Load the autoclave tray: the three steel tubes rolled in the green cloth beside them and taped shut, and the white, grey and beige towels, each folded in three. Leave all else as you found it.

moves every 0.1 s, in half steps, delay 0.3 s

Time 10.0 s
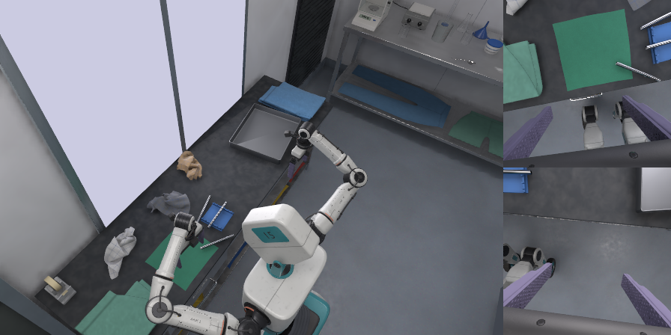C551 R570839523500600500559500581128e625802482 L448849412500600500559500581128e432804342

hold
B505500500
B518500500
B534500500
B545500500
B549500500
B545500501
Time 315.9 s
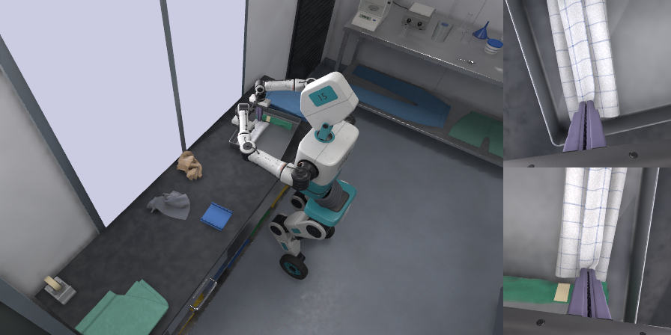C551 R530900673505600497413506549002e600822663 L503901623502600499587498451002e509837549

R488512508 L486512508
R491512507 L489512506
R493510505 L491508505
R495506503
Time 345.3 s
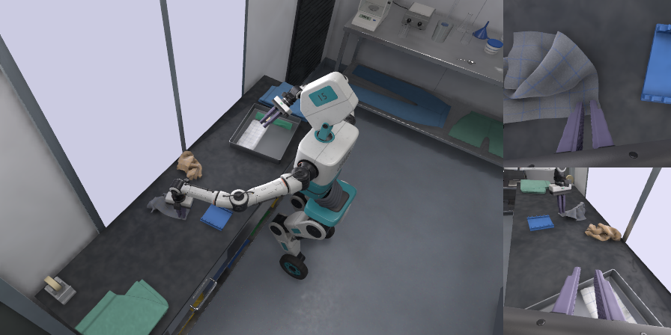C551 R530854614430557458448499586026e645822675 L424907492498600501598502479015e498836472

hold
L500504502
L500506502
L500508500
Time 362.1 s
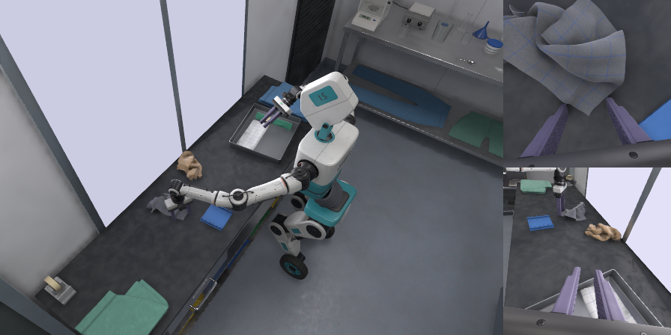C551 R530854614430557458448499586026e645822675 L424908490501600500588500547070e497838474

hold
L500502500
L500504500
L500504500
L500504502500500500493
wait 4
L498504500
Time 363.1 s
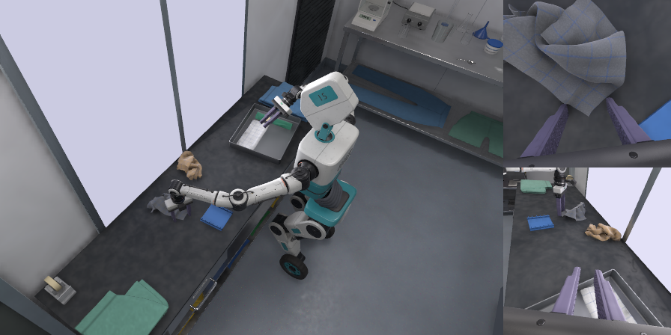C551 R530854614430557458448499586026e645822675 L424908490501600500588499547070e497838474

hold
hold
L498506500500500502492
hold
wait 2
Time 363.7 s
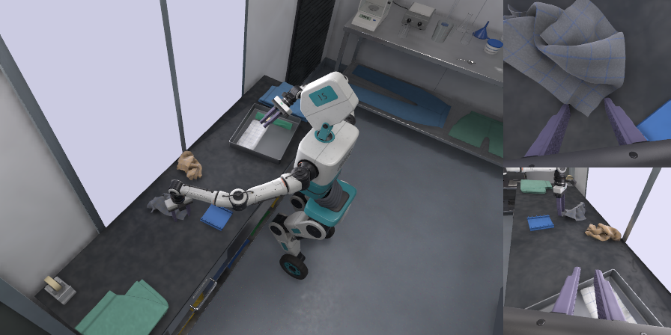C551 R530854614430557458448499586026e645822675 L425908490501600500588499547063e497838474

L496504499
hold
L496506499498498502493
hold
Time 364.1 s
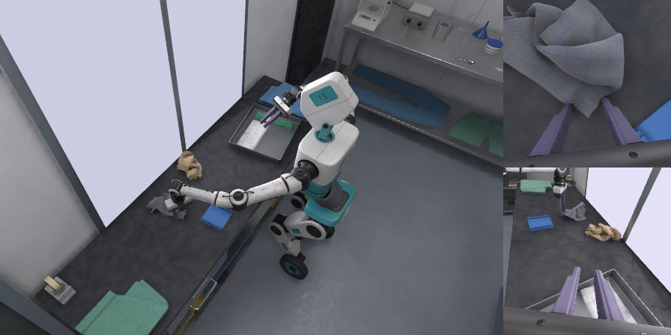C551 R530854614430557458448499586026e645822675 L425908491501600501588499547056e497838474

hold
hold
L498506500500500500492
hold
L496504497
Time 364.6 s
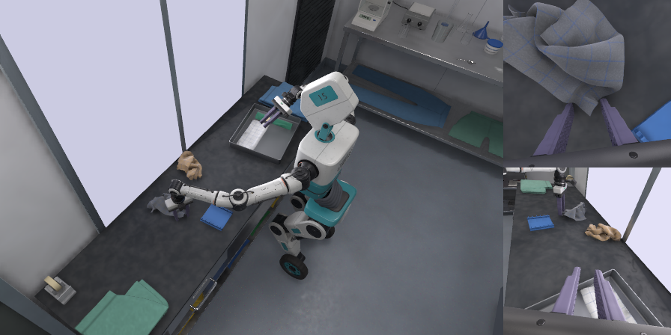C551 R530854614430557458448499586026e645822675 L425908491501600500588499548049e497838474

L496504497498500502500
L496506497498500502493
hold
hold
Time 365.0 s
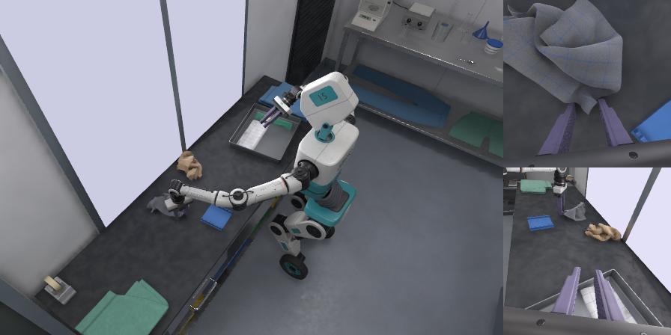C551 R530854614430557458448499586026e645822675 L425908491501600501588499548042e497838474

hold
L498504498498500502492
hold
L496506497
hold
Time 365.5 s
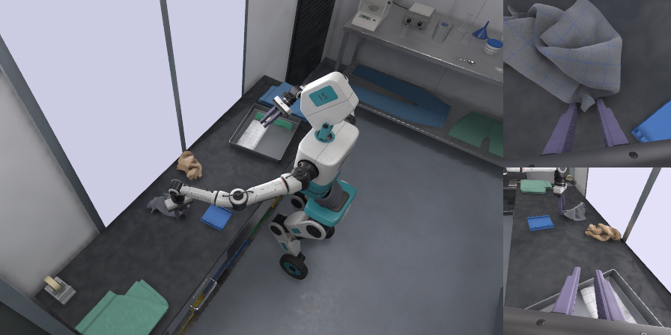C551 R530854614430557458448499586026e645822675 L425908491501600501588499547035e497838474

L498504498500500500493
hold
hold
hold
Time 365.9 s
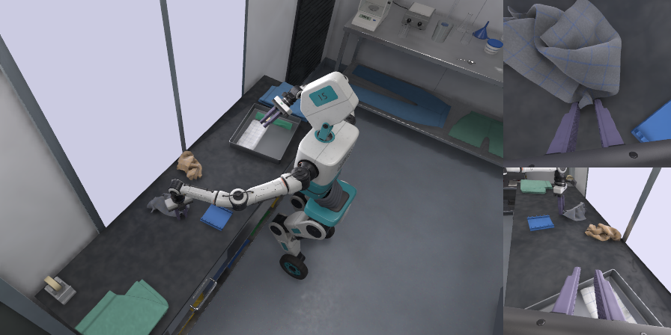C551 R530854614430557458448499586026e645822675 L425908491501600500588499547028e497838474

L496504497498498502492
hold
L498506500
hold
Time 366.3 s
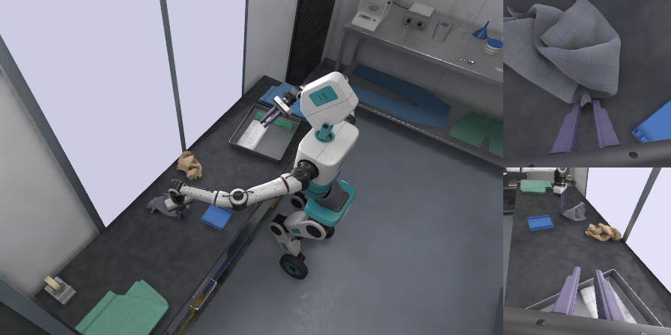C551 R530854614430557458448499586026e645822675 L425908491501600501588499547014e497838474

L498504498500500500495
hold
hold
L498506500
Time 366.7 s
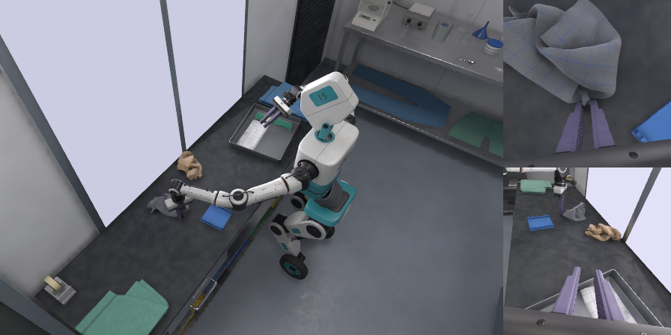C551 R530854614430557458448499586026e645822675 L425908491500600500588500548007e497838474

L498506500498500500495
hold
L498504500
hold
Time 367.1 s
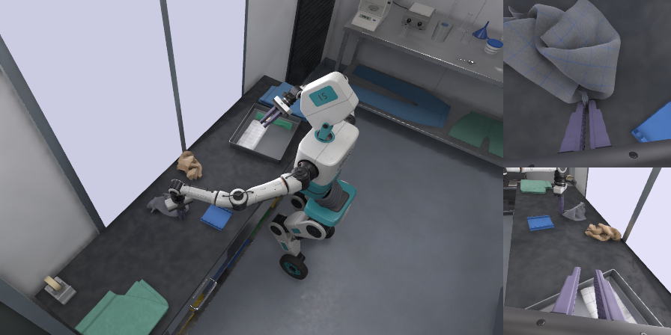C551 R530854614430557458448499586026e645822675 L424908491501600500588499548003e497838474

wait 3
L498506500
hold
hold
L498496500
L498490500500500502500
L498482500
L500474500502500502500
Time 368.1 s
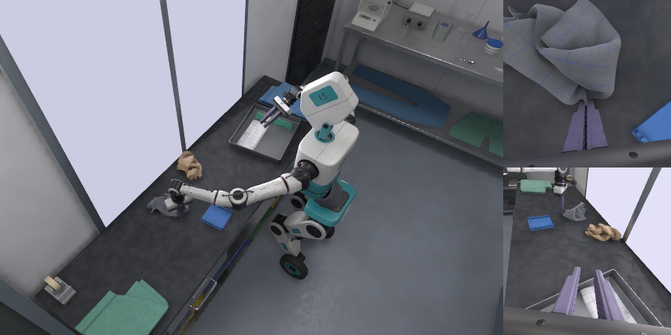C551 R530854614430557458448499586026e645822675 L424908491501600500588499548002e497838475

L499468504
L497460506504500503500
L497450508506498503500
L497444508506496503500
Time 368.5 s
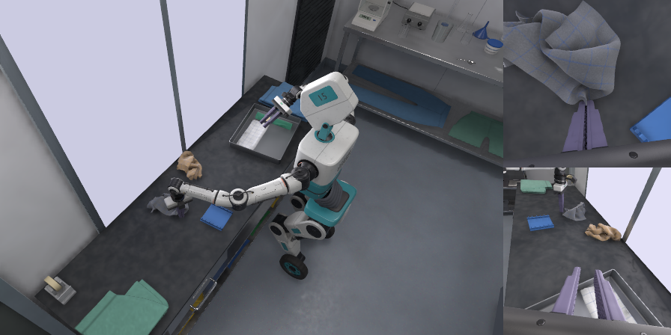C551 R530854614430557458448500586026e645822675 L424904491499600500588501548002e497837473

L496436511508496503500
L496432513510496504500
L496428513510494504500
L496426513509494506500
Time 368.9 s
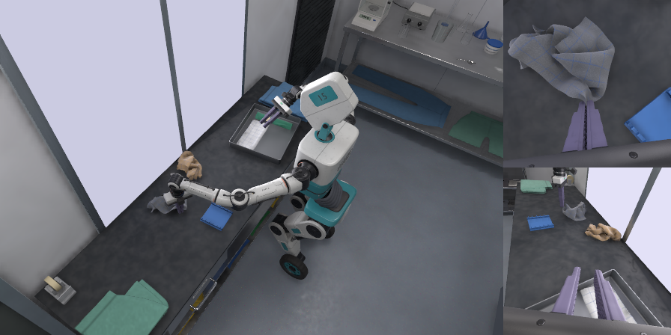C551 R530854614430557458448499586026e645822675 L423894492497600503587501549002e498833472

L496428513509496506500
L498428512511496506500
L500430510511494506500
L500432510513494508500e507476485
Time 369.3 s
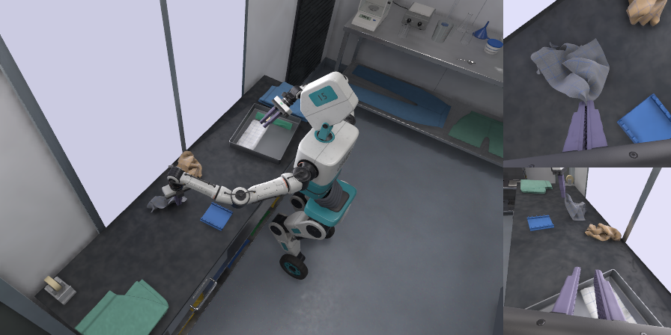C551 R530854614430557458448499586026e645822675 L422878495493599510585501552002e498829471

L500432510515494509500
L498430512516496511500
L498428512516496511500
L498426510516494513500
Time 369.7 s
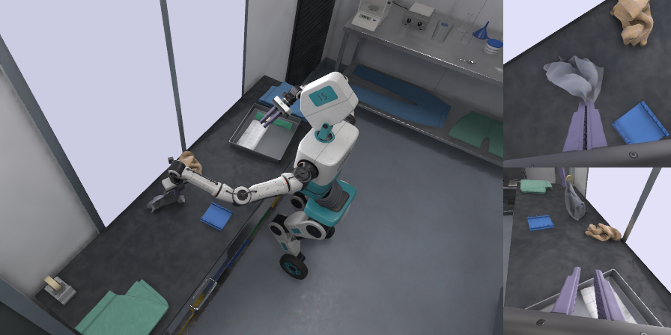C551 R530854614430557458448500586026e645822675 L422863498487598518583501556002e499824469

L500426512518494513500
L500426512520494514500
L500426512520494514500
L500426512518496513500
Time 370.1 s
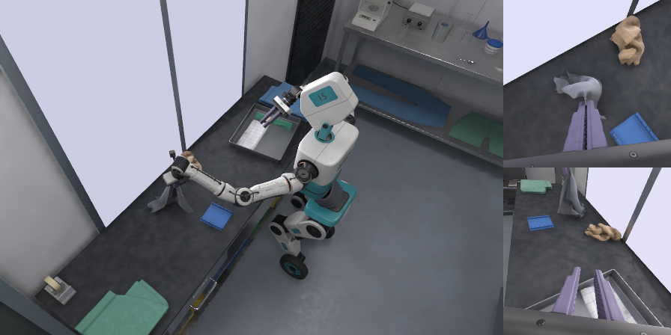C551 R530854614430557458448500586026e645822675 L422847500478593529581501559002e501821466

L502428513516496513500
L502430513516496511500
L504432513514498511500
L506432515514500511500e504484499
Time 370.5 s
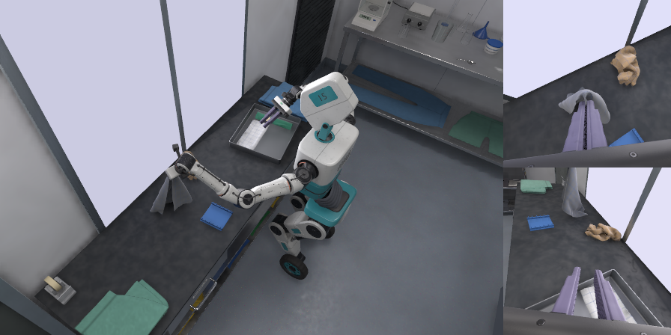C551 R530854614430557458448499586026e645822675 L422831503467585540578501562002e502819463

L511430518512500510500e504480499
L517430519513500508500
L524430526513502508500
L529428529511504508500
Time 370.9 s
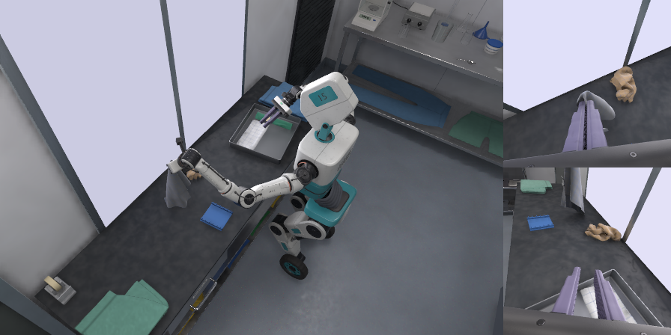C551 R529854614430557458448499586026e645822675 L422815506459577549577501564002e503816463

L533428530511504508500
L537432533511504508500
L535438530509504508500
L532446528507504505500
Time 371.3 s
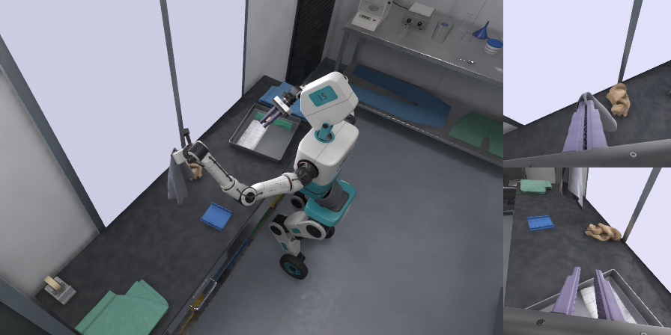C551 R529854614430557458448499586026e645822675 L427800511455570556578500563002e503812464

L527456523505504505500
L519468518506502503500
L509482508
hold
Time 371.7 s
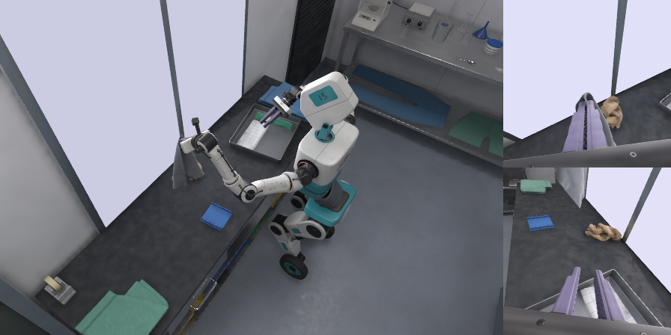C551 R530854614430557458448499586026e645822675 L435786518453563561580500561002e503808466

hold
hold
hold
hold
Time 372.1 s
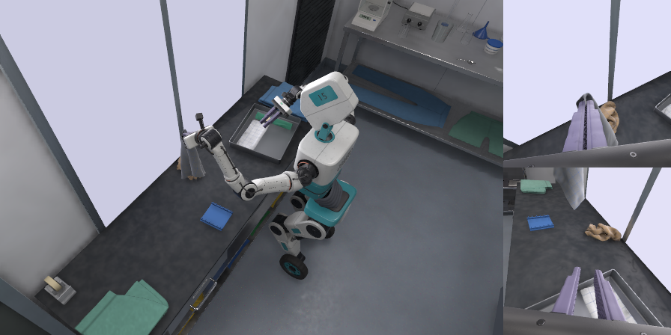C551 R530854614430557458448499586026e645822675 L437781520453561563580500560002e503806467

hold
hold
hold
hold
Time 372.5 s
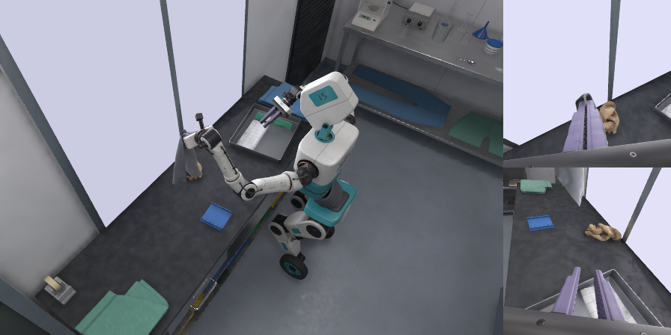C551 R530854614430557458448499586026e645822675 L437781520453561563580500560002e503806467

hold
hold
hold
hold
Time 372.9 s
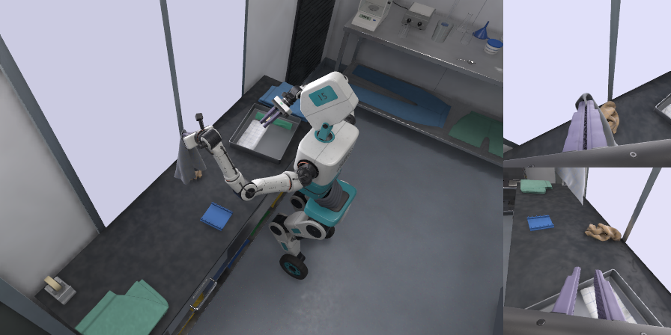C551 R530854614430557458448499586026e645822675 L437782520453561563580500560002e503806467

hold
hold
hold
hold
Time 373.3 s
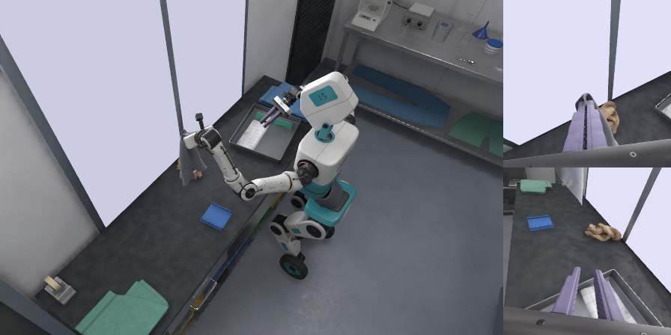C551 R530854614430557458448499586026e645822675 L437782520453561563580500560002e503806467

hold
hold
hold
hold
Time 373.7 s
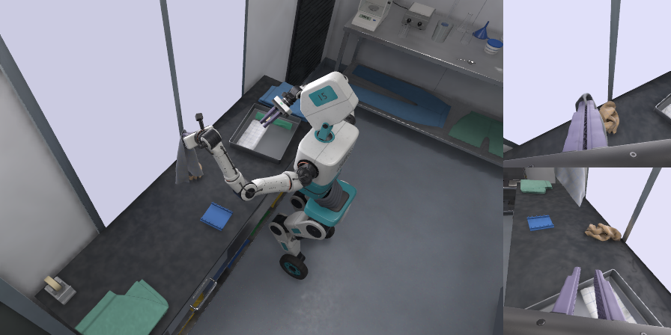C551 R530854614430557458448499586026e645822675 L437782520453561563580500560002e503806467

hold
hold
hold
hold
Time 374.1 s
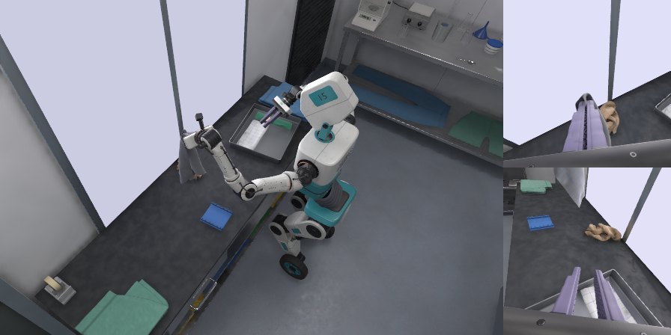C551 R530854614430557458448499586026e645822675 L437782520453561563580500560002e503806467

hold
hold
hold
hold
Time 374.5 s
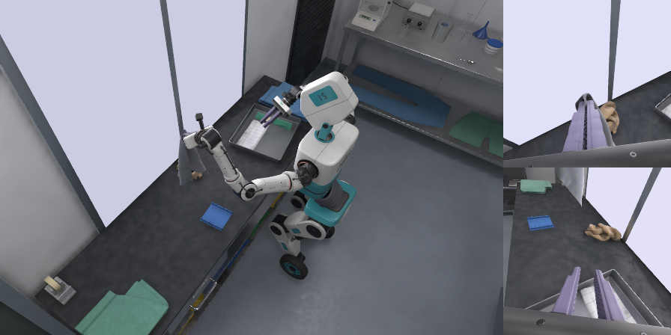C551 R530854614430557458448499586026e645822675 L437782520453561563580500560002e503806467

hold
hold
hold
hold
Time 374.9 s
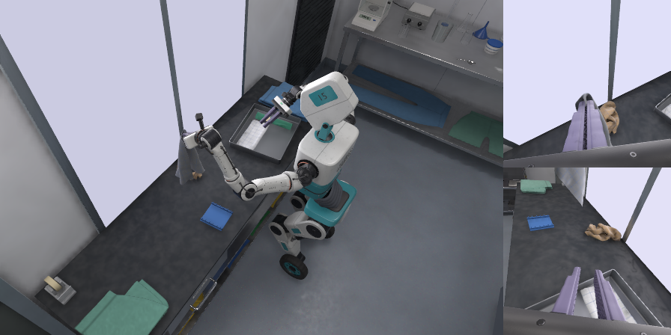C551 R530854614430557458448499586026e645822675 L437782520453561563580500560002e503806467

hold
hold
hold
hold
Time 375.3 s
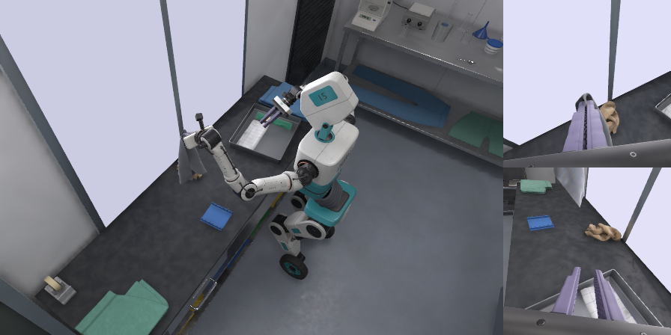C551 R530854614430557458448499586026e645822675 L437782520453561563580500560002e503806467

hold
hold
hold
hold
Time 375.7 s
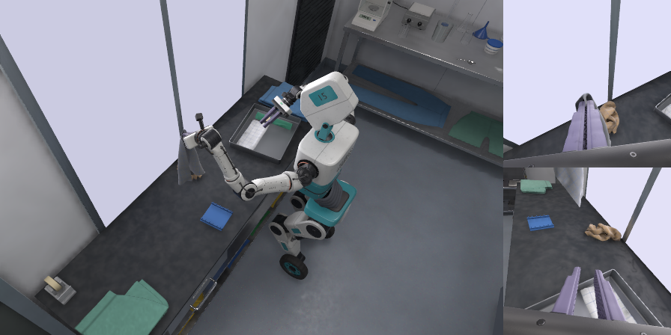C551 R530854614430557458448499586026e645822675 L437782520453561563580500560002e503806467

hold
hold
hold
hold
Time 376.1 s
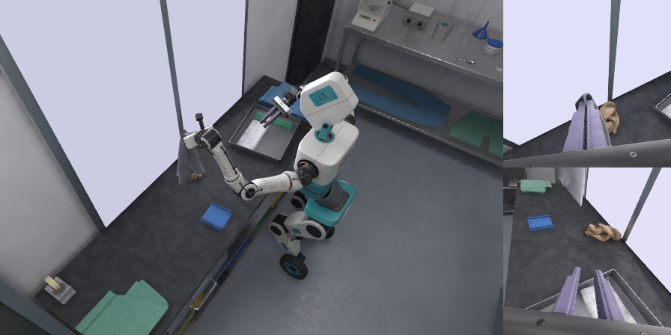C551 R530854614430557458448499586026e645822675 L437782520453561563580500560002e503806467

hold
hold
hold
hold
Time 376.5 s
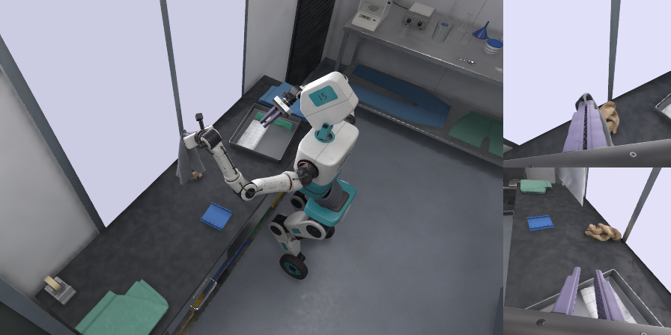C551 R530854614430557458448499586026e645822675 L437782520453561563580500560002e503806467

hold
hold
hold
hold
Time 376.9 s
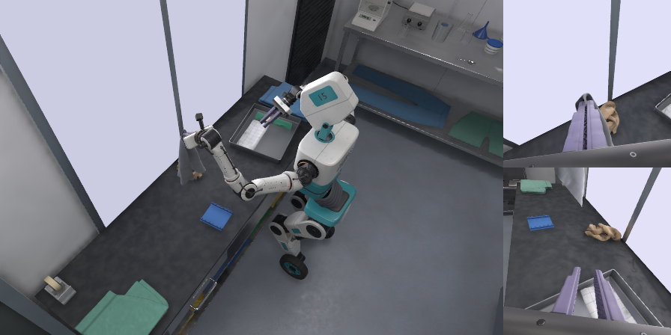C551 R530854614430557458448499586026e645822675 L437782520453561563580500560002e503806467

hold
hold
hold
hold
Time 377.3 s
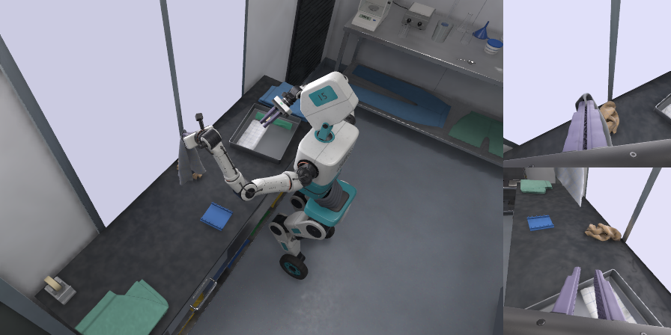C551 R530854614430557458448499586026e645822675 L437782520453561563580500560002e503806467

hold
hold
hold
hold
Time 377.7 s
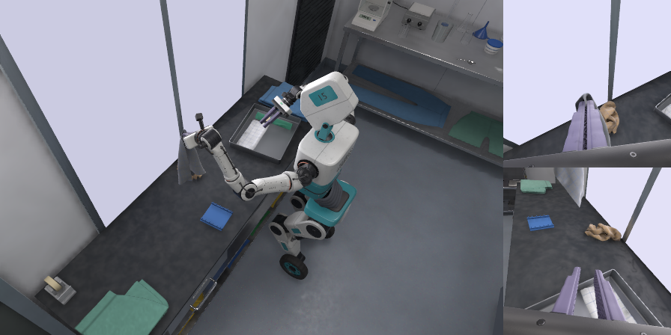C551 R530854614430557458448499586026e645822675 L437782520453561563580500560002e503806467

hold
hold
hold
hold
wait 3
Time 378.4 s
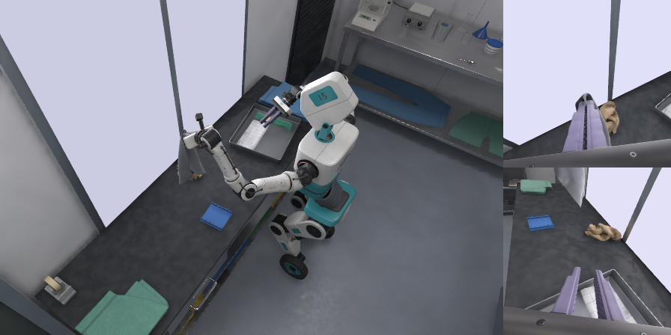C551 R530854614430557458448499586026e645822675 L437782520453561563580500560002e503806467

hold
hold
hold
hold
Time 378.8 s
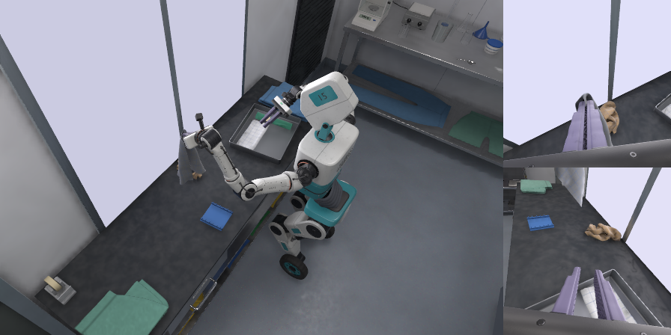C551 R530854614430557458448499586026e645822675 L437782520453561563580500560002e503806467

hold
hold
hold
L505502507500496498500
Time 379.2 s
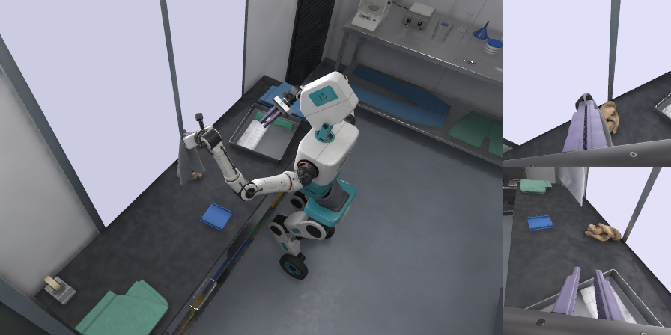C551 R530854614430557458448499586026e645822675 L437782520453561563580500560002e503806467

L512502512501492494500
L516502515504490490500e503498496
L515504517504490489500
L515504517504488489500
L519504521504486487500
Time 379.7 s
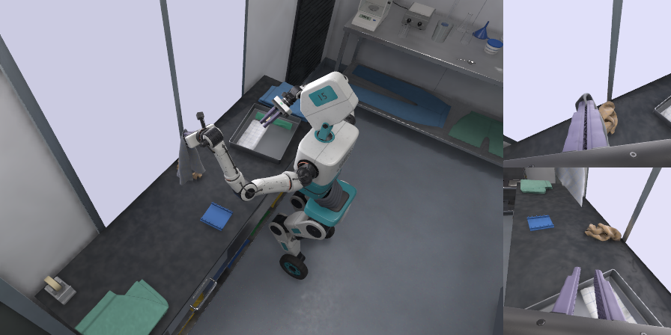C551 R530854614430557458448499586026e645822675 L439782522452562562578497563002e503807467

L521504522504486487500
L520504524505486485500
L522506524505484485500
L524506524505482485500
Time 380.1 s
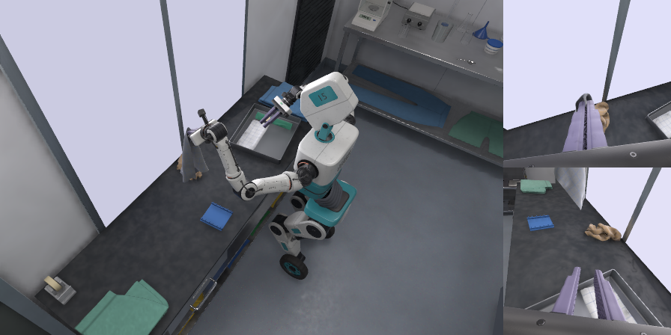C551 R530854614430557458448499586026e645822675 L443783526452565559570488570002e503807468

L524506524507482483500
L524506526507482483500
L526506529505482483500
L528506529505482481500
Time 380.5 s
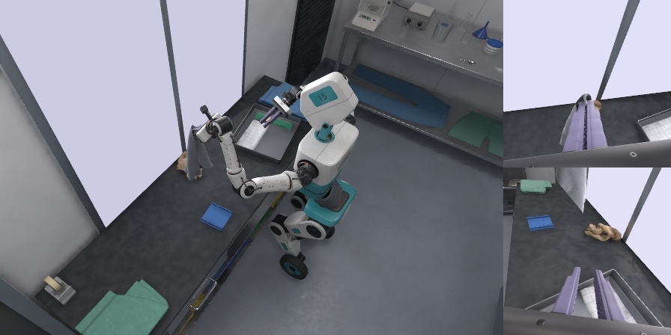C551 R530854614430557458448499586026e645822675 L447784530452567556560479577002e503806469

L528506529507480481500e503486507
L528506529507480481500e506482501
L529504529507480481500e505480505
L529506529507480481500e505480507
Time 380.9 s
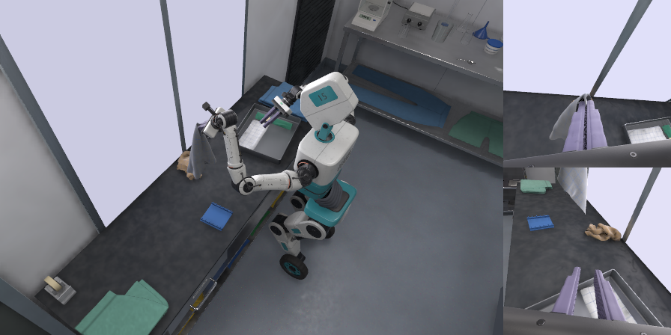C551 R530854614430557458448499586026e645822675 L453785537454572552543467584002e502804473

L529506531507480481500e507478505
L529506529507480481500e507478507
L529506529507480481500e504480513
L529506531505480481500e506480515
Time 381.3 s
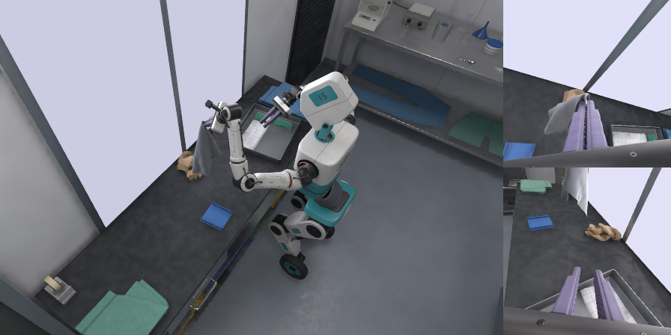C551 R530854614430557458448499586026e645822675 L459787544456575549524457587002e503800474

L529506531505480481500e506480515
L529504529507480481500e504482515
L528506529507482483500e501486516
L528506529507482483500e501488518
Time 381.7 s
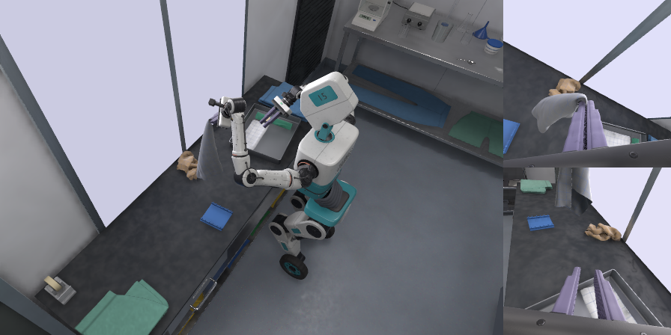C551 R530855614430557458448499586026e645822675 L465788551460579546504451587002e504796476

L528506529507482483500e506484515
L528504527507482483500e508480512
L526504525505482483500e506482513
L524504524505482485500
